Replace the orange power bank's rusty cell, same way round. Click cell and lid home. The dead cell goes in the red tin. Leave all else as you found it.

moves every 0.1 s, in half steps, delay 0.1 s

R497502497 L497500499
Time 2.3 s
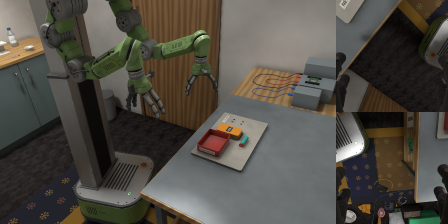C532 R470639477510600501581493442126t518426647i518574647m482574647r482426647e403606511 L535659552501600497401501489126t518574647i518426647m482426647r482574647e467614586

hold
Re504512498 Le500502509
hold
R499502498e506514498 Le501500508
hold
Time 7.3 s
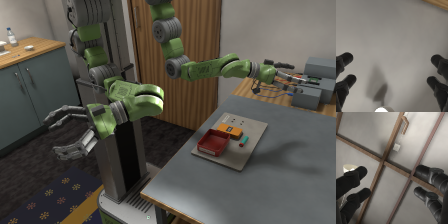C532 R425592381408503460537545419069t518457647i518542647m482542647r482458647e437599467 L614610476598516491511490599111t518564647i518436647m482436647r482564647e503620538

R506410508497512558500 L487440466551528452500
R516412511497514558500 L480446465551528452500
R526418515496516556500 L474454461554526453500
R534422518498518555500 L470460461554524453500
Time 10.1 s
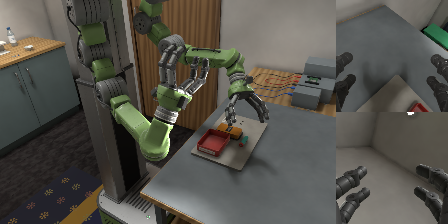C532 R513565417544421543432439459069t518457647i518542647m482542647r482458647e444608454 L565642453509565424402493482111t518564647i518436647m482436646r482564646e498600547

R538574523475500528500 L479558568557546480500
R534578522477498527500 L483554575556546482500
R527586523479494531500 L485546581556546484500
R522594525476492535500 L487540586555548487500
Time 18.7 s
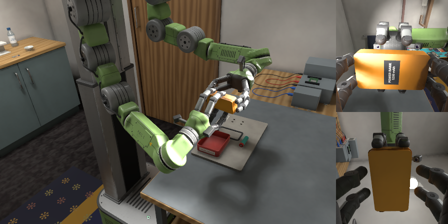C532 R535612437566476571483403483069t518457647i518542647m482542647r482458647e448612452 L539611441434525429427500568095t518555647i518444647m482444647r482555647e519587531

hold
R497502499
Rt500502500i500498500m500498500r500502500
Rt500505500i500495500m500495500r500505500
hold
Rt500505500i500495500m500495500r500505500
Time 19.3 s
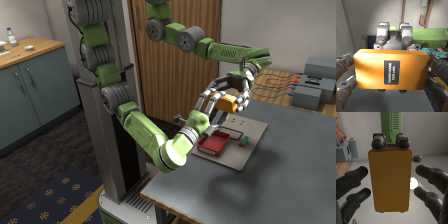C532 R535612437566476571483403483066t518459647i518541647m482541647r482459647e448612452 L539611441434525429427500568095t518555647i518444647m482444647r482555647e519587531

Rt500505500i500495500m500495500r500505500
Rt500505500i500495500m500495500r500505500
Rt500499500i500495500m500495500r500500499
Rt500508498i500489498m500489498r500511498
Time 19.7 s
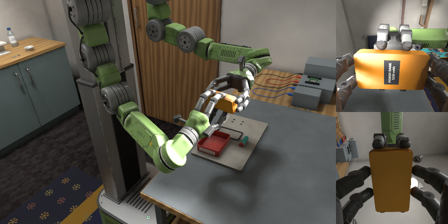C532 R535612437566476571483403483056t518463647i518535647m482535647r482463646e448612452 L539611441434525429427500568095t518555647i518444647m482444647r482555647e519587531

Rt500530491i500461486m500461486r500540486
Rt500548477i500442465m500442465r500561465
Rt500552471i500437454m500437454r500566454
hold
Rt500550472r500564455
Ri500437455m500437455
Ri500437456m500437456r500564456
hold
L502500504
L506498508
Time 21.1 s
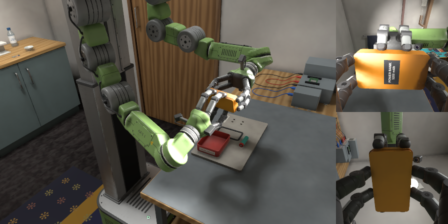C532 R536612437566476571483403483047t518469645i518531645m482531645r482468645e448612452 L542610443434525429426500568095t518555647i518444647m482444647r482555647e520587532

L511496515
L507496510
L502498506
hold
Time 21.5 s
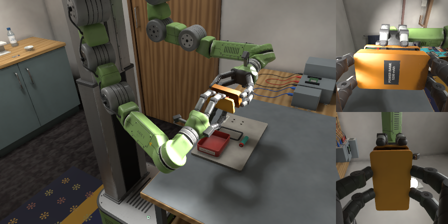C532 R535612437566476571483403483047t518468645i518531645m482531645r482468645e448612452 L544609446434525429426500568095t518555647i518444647m482444647r482555647e521586533

hold
hold
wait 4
L516496521
L539492549502500499500
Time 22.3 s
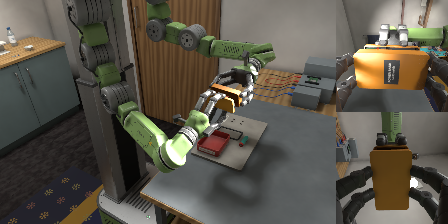C532 R535612437566476571483403483047t518468645i518531645m482531645r482468645e448612452 L544609446434525429427500568095t518556647i518444647m482444647r482555647e521586533

L554504579508500494500
L558524599515498489500
Rt500548474r500562457 L554540610524498481500e519496540
L548552610533496475500e510498539
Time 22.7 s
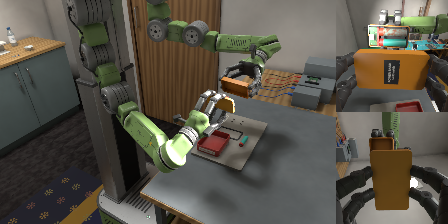C532 R536612437566476571483403483047t519468645i518531645m482531645r482468645e448612452 L558613468438537431425499567095t518555647i518444647m482444647r482555647e525584540

L543558608539496470500
L540560607544496466500
L540562607546496465500
L540564607546496465500
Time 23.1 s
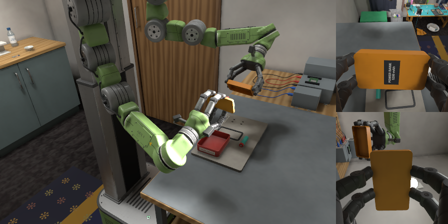C532 R535612437566476571483403483047t519468645i518532645m482531645r482468645e448612452 L568625488450565442423497563095t518555647i518444647m482444647r482555647e524584545

L540564607546496465500
L539566605546494465500
Re501498506 L538570603546494465500e487556515
L537574600544494466500
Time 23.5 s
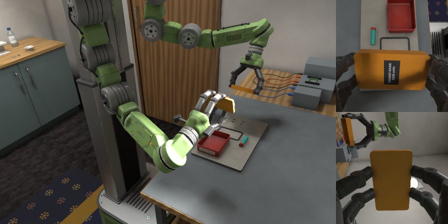C532 R535612437566476571483403483047t519468645i518532645m482531645r482468645e449612452 L579641515475592469419497559095t518555647i518444647m482444647r482555647e518592549

L534584592543496468500
L531596580539496470500
L523612562531496476500
L515620544522498482500
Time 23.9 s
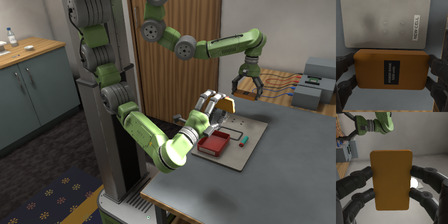C532 R535612437566476571483403483047t519468645i518532645m482531645r482468645e449612452 L586662533494600494417498555095t518555647i518444647m482444647r482555647e513606551

L506618524512500488500
L501604506506500493500
L497574499
L495544498
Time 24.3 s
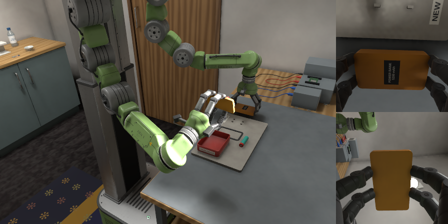C532 R536612437566476571483403483047t519468645i518532645m482531645r482468645e448612452 L588683536498600500416499555095t518555647i518444647m482444647r482555647e512612551

L496520500
hold
hold
hold
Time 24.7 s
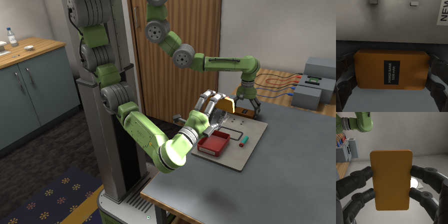C532 R535612437566476571483403483047t519468645i518532645m482531645r482468645e449612452 L588686536500600500416500555095t518555647i518444647m482444647r482555647e512613551

L497504499t500452490i500576470m500576470r500425470
Lt500456494i500565484m500570480r500435485
Lt500478501i500542497m500540499r500462499
Lt500502504i500506505m500506505r500494505
Lt500516500i500484500m500484500r500515500
Lt500515499i500483499m500483499
Li500484497m500485497r500515498
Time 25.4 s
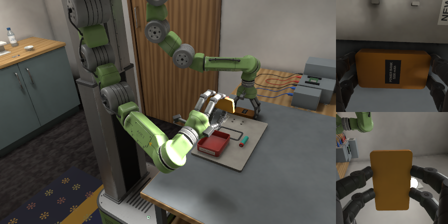C532 R535612437566476571483403483047t519468645i518532645m482531645r482468645e449612452 L588686536500600500416500555112t518566649i518438649m482438649r482563649e512613551

Lm500492498r500508498
Lt500502499m500496498
L497494497t500496499i500502499m500501499r500498499
L495464498t500487500i500508500m500508500r500492500
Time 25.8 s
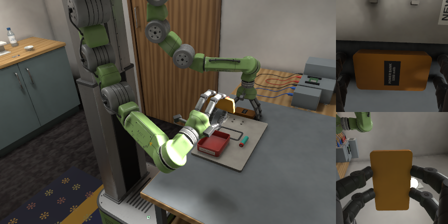C532 R536612437566476571483403483047t519468645i518532645m482531645r482468645e449612452 L588686536499600500416500555126t518573647i518426647m482426647r482574647e512613551

L496430500499502498500t500487500i500511500m500512500r500488500
L494396496493506499500t500490500i500511500m500512500r500488500
L490376487486514497500t500495500i500511500m500511500r500489500
L481374467473526494500t500496500i500511500m500512500r500489500
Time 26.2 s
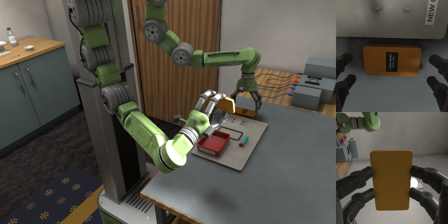C532 R535612437566476571483403483047t519468645i518532645m482531645r482468645e449612452 L587669535501600496418503557103t518559647i518439647m482439647r482560647e509608552

L470384446464536492500t500496500i500511500m500512500r500489500e485480511
L463402431456542489500t500495500i500511500m500511500r500489500e485490511
L460422424451544488500t500493500i500511497m500512495r500489496
L457436416450546489500t500492500i500511492m500512490r500488491
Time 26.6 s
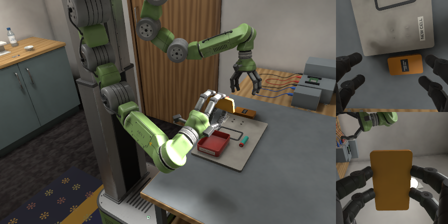C532 R535612437566476571483403483047t519468645i518532645m482531645r482468645e449611452 L582647525504596473434523571087t518554647i518451647m482452647r482549647e505606553

L455444411450548489500t500492499i500512486m500512485r500487485
L456448408449548487500t500492496i500511487m500511489r500489488
L455452406449546487500t500491491i500510491m500509493r500491492
L454454404449546487500t500491489i500504497m500503498r500497498
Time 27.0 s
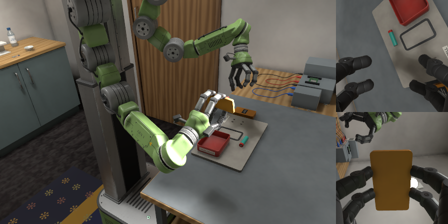C532 R535612437566476571483403483047t519468645i518532645m482531645r482468645e449611451 L572633503496577437467559574058t518542644i518468633m482469632r482531632e501606554

L454452404449546487500t500488488i500503499m500503499r500497499
L455452406449548487500t500490492i500502500
L454454404450548489500t500493499i500506498m500506498r500494498
L454452398451546488500t500491500i500521490m500521490r500479490
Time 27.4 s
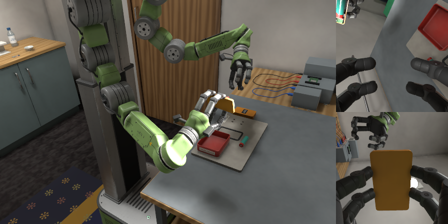C532 R535612437566476571483403483047t519468645i518532645m482531645r482468645e449611452 L562622482476552418497584554040t518529631i518472631m482473631r482527631e505607551

L449450393451542488500t500505501i500501500m500499500r500500501
L443452389458536490500t500501498i500495503m500494503r500506503
L439460389471526493500i500489505m500489505
L442478407483514496500r500505501
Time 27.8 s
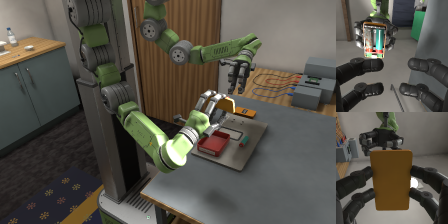C532 R536612437566476571483403483047t519468645i518532645m482531645r482468645e449611452 L553612463456530415514595527034t518529632i518479629m482478629r482521629e510607546

L450498435490506498500i500498500
L470504465
hold
L497502497
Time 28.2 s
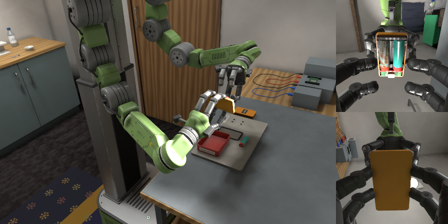C532 R535612437566476571483403483047t519468645i518532645m482531645r482468645e448611452 L543609448451524416517597517037t518527631i518474631m482474631r482526631e510607541

L497502499
L496500495502500499500t500496500i500503500m500503500r500497500
L496496482507504497500t500494500i500505500m500505500r500495500
L497492468514508492500i500505500m500505500
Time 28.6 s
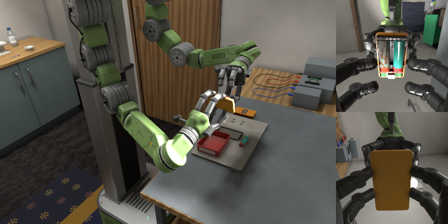C532 R536612437566476571483403483047t519468645i518532645m482531645r482468645e449611452 L543609447451525417518597518034t518525631i518475631m482475631r482525630e511607540

L497492462519510488500t500497500i500505500m500505500r500495500
L497492462522510486500t500498500i500505500m500505500r500495500
L493494464521510489500t500498500i500505500m500504500r500495500
L489498465518508490500t500497500i500503500m500503500r500497500
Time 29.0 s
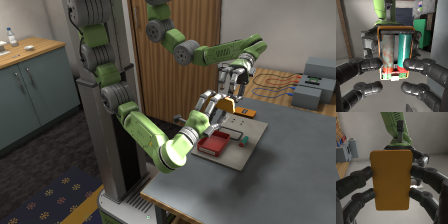C532 R535612437566476571483403483047t519468645i518532645m482531645r482468645e449611452 L543607440447540425527591530023t518520631i518481631m482481631r482519630e517600531

L486502473510504493500t500501500i500501500m500501500r500499500
L484508483t500495496i500510495m500510495r500490495
L484508487t500499500i500501500m500501500r500499500
L486506489t500495498i500507497m500507497r500493497
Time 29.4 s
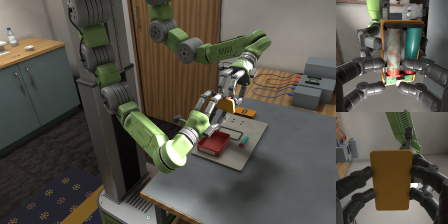C532 R535612437566476571483403483047t519468645i518532645m482531645r482468645e448611452 L541608435447547430532588535018t518519630i518485630m482485630r482515630e518599528

L490504491t500500502i500495502m500496502r500505502
Lt500500503i500496502m500496502r500504502
Li500495502
Lt500501503i500498501
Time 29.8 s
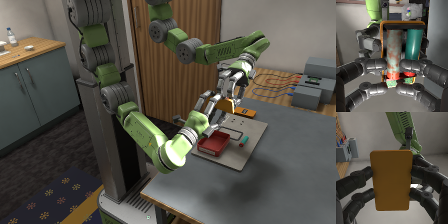C532 R535612436566476571483403483047t519468645i518532645m482531645r482468645e448611452 L540609434447547430532588535015t518516629i518485630m482486630r482515629e518599528

Li500502500m500503500r500497500
Lt500500501i500504500m500505500r500495500
Lt500500501i500505500m500505500r500495500
Li500505500m500505500r500495500
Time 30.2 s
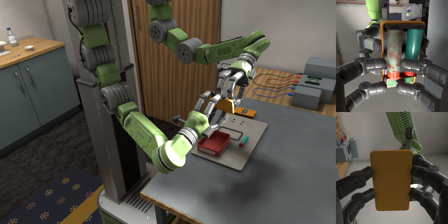C532 R535613436566476571483403483047t519468645i518532645m482531645r482468645e448611451 L540608434447547430532588535013t518516629i518487630m482488631r482512631e518599528

Lt500501501i500504500m500505500r500495500
Li500499500m500505500r500495500
Lt500500501m500505500r500495500
Lt500497500i500504498m500504498r500496498
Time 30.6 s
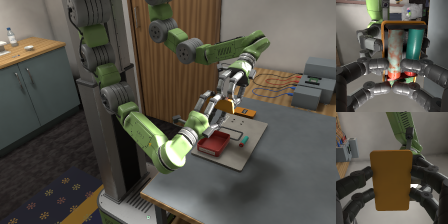C532 R535613436566476571483403483047t519468645i518531645m482531645r482468645e448611452 L540608434447547430532588535013t518517629i518488630m482493631r482507631e518599528

Lt500491497i500514492m500512491r500488491
Lt500485492i500523485m500520483r500480483
Lt500483491i500525483m500521483r500479483
Lt500482490i500526482m500522483r500478483
hold
Rt500547475i500438455m500439455
hold
L494504496
L498502501
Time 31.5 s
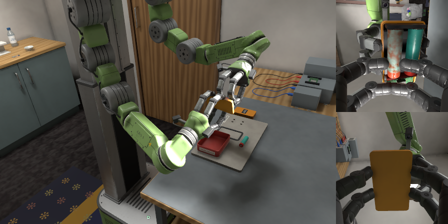C532 R535613436566476571483403483047t519468645i518531645m482531645r482468645e448611451 L540608434446547430532588534012t518516630i518488631m482495629r482505628e518599528

L502502504
L503500507
L505500507
L505498507i500527479
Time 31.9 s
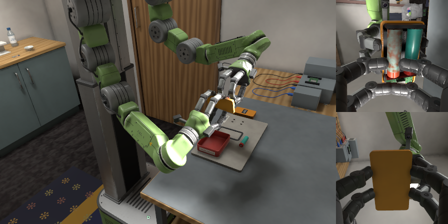C532 R536612437566476571483403483047t519468645i518531645m482531645r482468645e449611452 L541608436447546429532588534011t518515631i518488632m482495629r482505628e518599528

L505498507
L506498508
L507498510
L505498507
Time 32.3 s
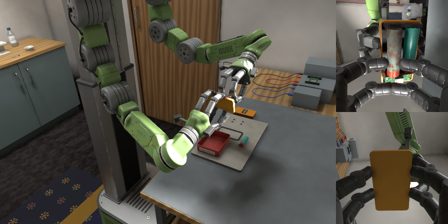C532 R535612437566476571483403483047t519468645i518531645m482531645r482468645e448611452 L543608437447546429532588534011t518515631i518488632m482495629r482505628e518599529

L502498504
L502498504
hold
L494502496
